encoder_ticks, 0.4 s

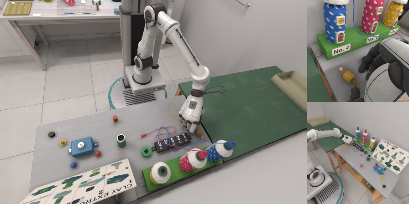R joints -18 4 109 -57 48 95, 673 113 20, 33 25 -91, 60 -80 0, 23, tips 24 36 155, 24 98 156, 9 62 105, -14 57 94, -30 55 85. Torso joints 154. Base. Camera 860 -307 698, -50 30 -81, 34 93 13
1838,2091,3290,1395,2599,3127,23,24,36,155,24,98,156,9,62,105,-14,57,94,-30,55,85,154,0,0,2048

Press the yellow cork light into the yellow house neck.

1841,2118,3266,1400,2595,3134,23,23,35,155,24,98,156,9,62,106,-14,57,94,-30,56,85,154,0,0,2048
